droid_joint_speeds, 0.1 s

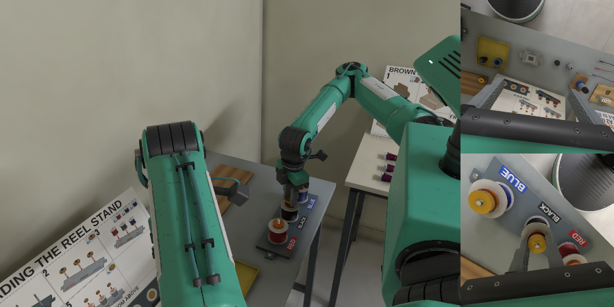R joints 94 58 -103 135 -95 81 -149, 405 -226 895, 0 1 -100, -72 70 1, 27. L joints 137 57 -111 114 121 -98 55, 464 286 1168, 0 0 -100, 0 100 0, 110. Torso joints 587. Base. Camera 228 643 1644, 33 -77 -55, -93 -37 -3

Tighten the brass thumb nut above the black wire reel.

[-0.10, 0.02, 0.11, -0.04, 0.07, 0.05, 1.70, 0.85, 0.00, 0.00, 0.00, 0.00, 0.00, 0.00, 0.00, 0.00, 0.000, 0.000, 0.000, 0.00]
